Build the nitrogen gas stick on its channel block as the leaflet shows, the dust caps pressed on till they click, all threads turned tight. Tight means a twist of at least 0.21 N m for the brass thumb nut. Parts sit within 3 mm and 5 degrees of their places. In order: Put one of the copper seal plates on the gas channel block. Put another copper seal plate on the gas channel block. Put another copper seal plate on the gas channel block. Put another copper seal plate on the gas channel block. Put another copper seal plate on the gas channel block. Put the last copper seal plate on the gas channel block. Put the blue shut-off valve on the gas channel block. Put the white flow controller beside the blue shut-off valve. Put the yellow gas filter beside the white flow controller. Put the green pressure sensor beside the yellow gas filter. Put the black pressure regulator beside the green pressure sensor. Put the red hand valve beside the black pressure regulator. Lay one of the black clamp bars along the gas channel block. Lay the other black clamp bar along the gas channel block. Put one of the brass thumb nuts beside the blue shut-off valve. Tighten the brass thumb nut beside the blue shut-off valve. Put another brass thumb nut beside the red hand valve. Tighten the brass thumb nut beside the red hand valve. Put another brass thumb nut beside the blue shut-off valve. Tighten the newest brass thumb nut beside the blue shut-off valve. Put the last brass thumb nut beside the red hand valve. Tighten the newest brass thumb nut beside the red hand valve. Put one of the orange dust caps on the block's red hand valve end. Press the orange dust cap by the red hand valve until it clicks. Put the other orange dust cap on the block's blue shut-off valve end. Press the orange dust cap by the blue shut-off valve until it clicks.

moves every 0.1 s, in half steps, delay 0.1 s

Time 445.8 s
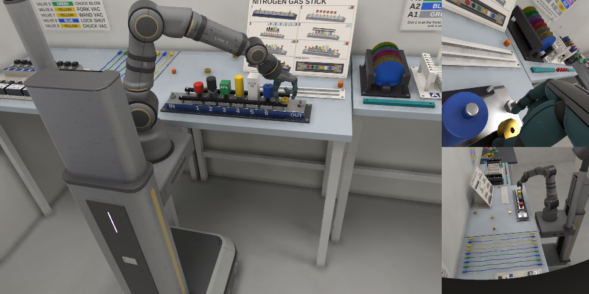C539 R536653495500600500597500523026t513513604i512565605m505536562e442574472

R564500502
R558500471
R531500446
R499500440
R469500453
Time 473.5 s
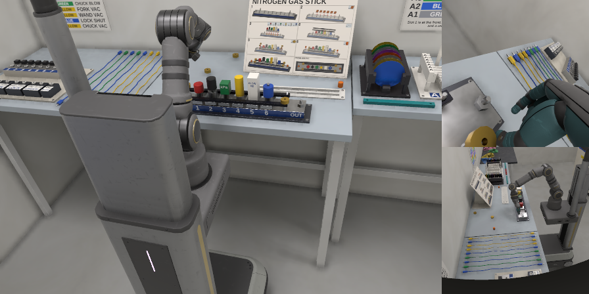C539 R443653539500600500401500512017t514521604i513566606m505536562e460579466

R530502455t498492500
R503500452t502491501
R476500460t506494501
R458500477t508498501
R451500501t508502500
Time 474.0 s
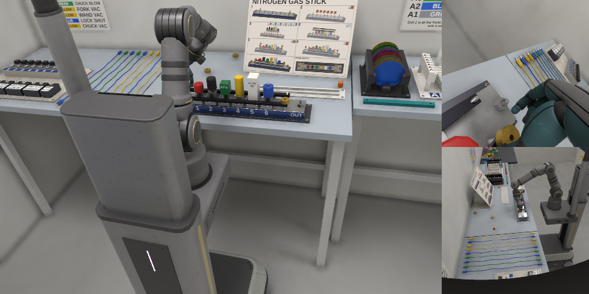C539 R445653531500600500401500512033t510505604i513566606m505536562e460576460

R453500524t506507500
R470500545t502509500
R498500557t497510500
R529500550t494507500
R551502524t492502500
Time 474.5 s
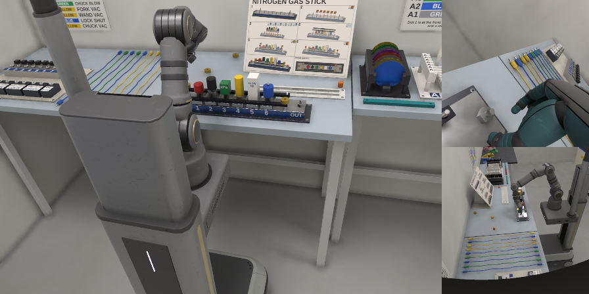C539 R439653537500600499401500512022t520517604i513566606m505536562e459577464

R557502494t492498500
R550502468t494494500
R530502455t498492501
R502500451t502491501
R496500466t506494501
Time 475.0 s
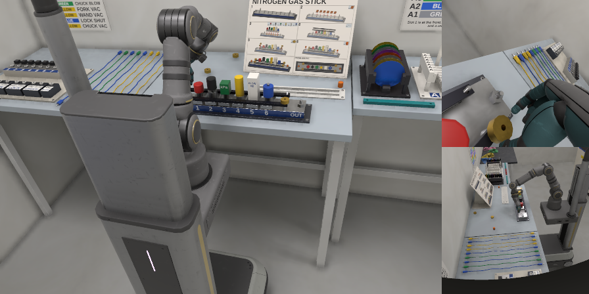C539 R448653534500600500401500512026t505512604i513566606m505536562e461577462

R512502493t507498501
R527504513t507502500
Rt504503500
Rt501503500
hold
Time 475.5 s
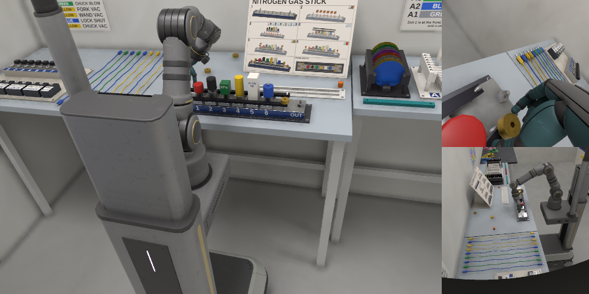C539 R450654533500600500401500511027t514511604i513566606m505536562e461577463

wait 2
R502496501
R498494499
R486494481
R470498466
R449500468
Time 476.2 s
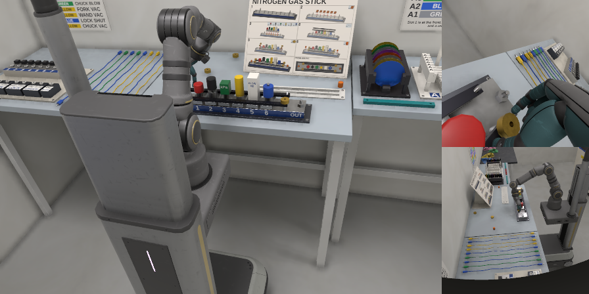C539 R450653533500600500401500512026t513513605i513566606m505536562e461577462

R438500488
R441500521
R457500546
R491500561
R522500558t499500500
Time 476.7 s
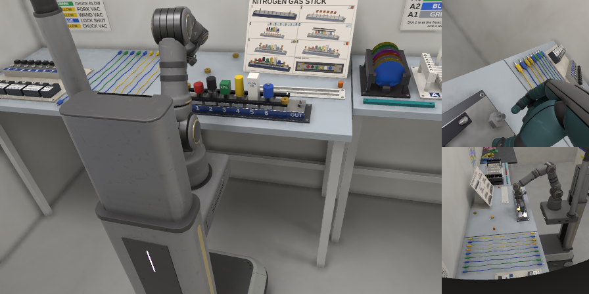C539 R439653532500600500401500512026t514513605i513566606m505536562e459576461

R546500535
R559500505
R553500478
R543500461t500497500
R530500465t502497500
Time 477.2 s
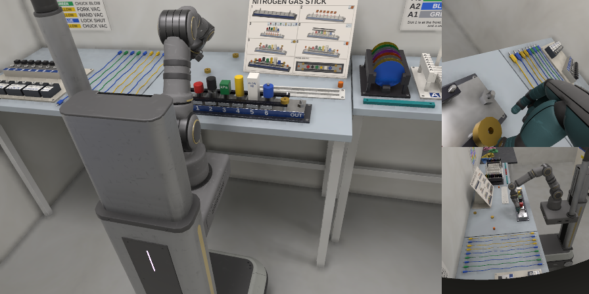C539 R447653537500600500401500512024t510515604i513566606m505536562e462578465

R523502477500494500500
R514502493500460500500t502500500
R507502500500422500500
R502500501500392500500t500501500
R502500501500382500500e498548575
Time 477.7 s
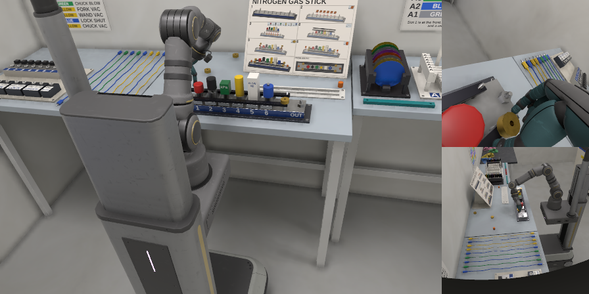C539 R451654534500600500401500486027t513512604i513566606m505536562e463581470

R500500500500378500500
R502500501500384500500
R502500501500418500500
R503498499500456500500
hold
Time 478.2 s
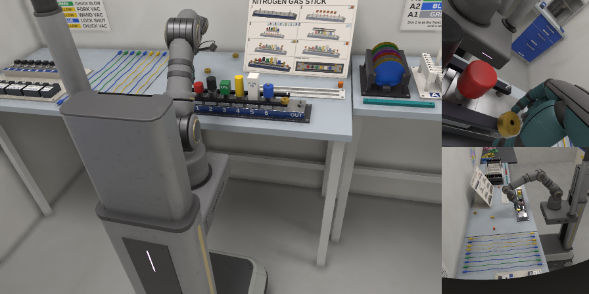C539 R451654534500600500436500423026t513513604i513566606m505536562e462588480

hold
R500500500
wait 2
Rt500503500i500496499
Rt500505500i500494499
Rt500505500i500494500
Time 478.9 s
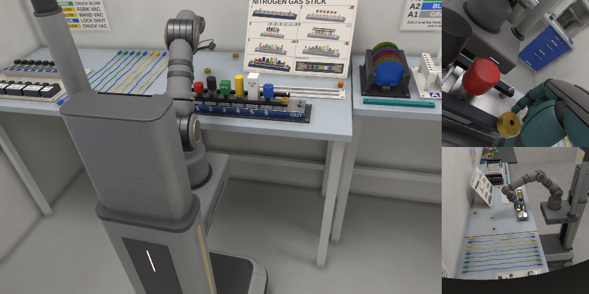C539 R450654534500600500441500419025t513513604i513565606m505536562e461589481

Rt500504500i500496500
Rt500504500i500495500
Rt500504500i500495500
Rt500504500i500495500
Rt500504500i500501500
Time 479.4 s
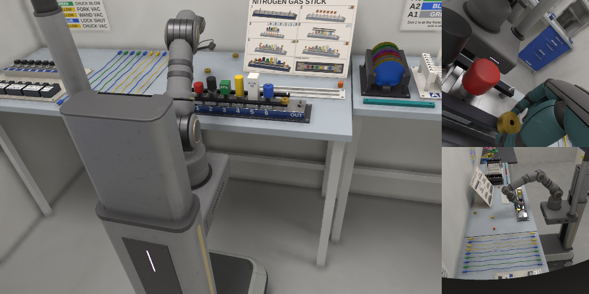C539 R450654534500600500441500419015t513520604i513558605m505536562e461589481

Rt500501500i500497500
Rt501512497i502485496m500500499
Rt502524492i504473490m500500497
Rt503531486i506467484
R503498499500506500500m500500497
R503498499500530500500t504531486i504468483m500500497
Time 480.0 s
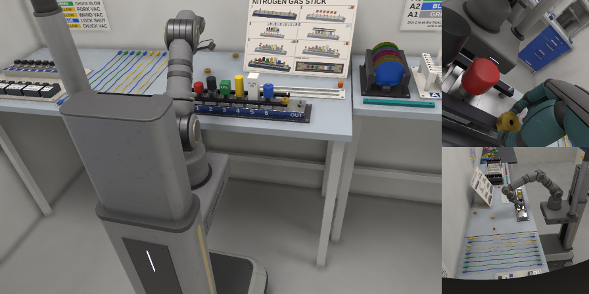C539 R450654534500600500441500419010t512523604i514556606m505536560e461589481

R502498501500562500500
R502498501500596500500i506468484m500500497
R502498501500616500500
R502498501500610500500
R502498501500596500500t505531486m500500498
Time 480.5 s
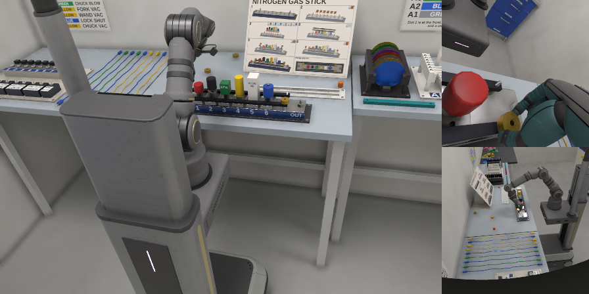C539 R450654534500600500408500461010t512523604i512555605m505536556e463584475

R502498501500580500500
R502498501500576500500
R503498499500574500500m500501499
R503498499500572500500
R503498499502572501500
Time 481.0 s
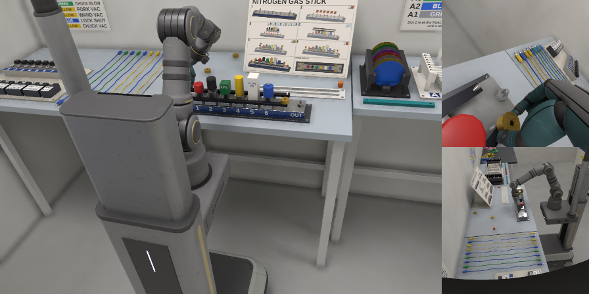C539 R450654534500600500402500519011t513523604i512555605m505537554e462577463

R503498499502572501500
R503498499500572500500
R502498501500572500500
R502498501500572500500
R503498499500572500500
